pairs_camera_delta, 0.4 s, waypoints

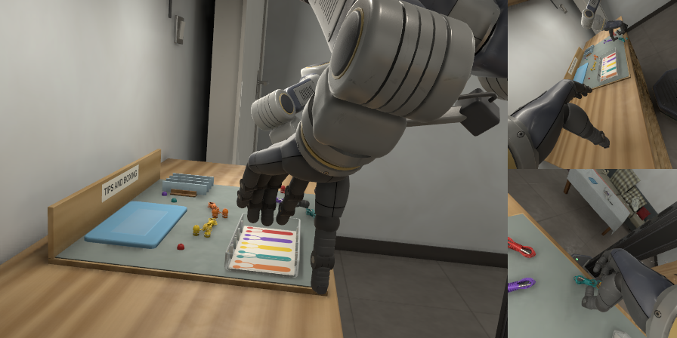R 133 88 1025, -7 98 20, 99 5 15, 19, tips 17 23 106, 17 70 108, 6 44 74, -10 40 66, -21 39 59. L 43 75 481, -14 91 39, 28 41 -87, 96, tips 15 12 123, 21 -106 124, 4 -106 125, -13 -107 122, -28 -104 102. Base. Camera 313, 8 -98 -21

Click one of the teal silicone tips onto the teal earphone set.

R: position x=-1 y=+2 z=+1 rotation rx=-0.1 ry=+0.2 rz=+0.1 grip=-1 thumb thumb_x=+0 thumb_y=+2 thumb_z=+0 index index_x=+0 index_y=-2 index_z=+0 middle middle_x=+0 middle_y=+0 middle_z=+0 ring ring_x=+0 ring_y=+0 ring_z=+0 little little_x=+0 little_y=+0 little_z=+0 | L: position x=+0 y=+0 z=+0 | base forward=+0 left=+0 turn_left=+0.0
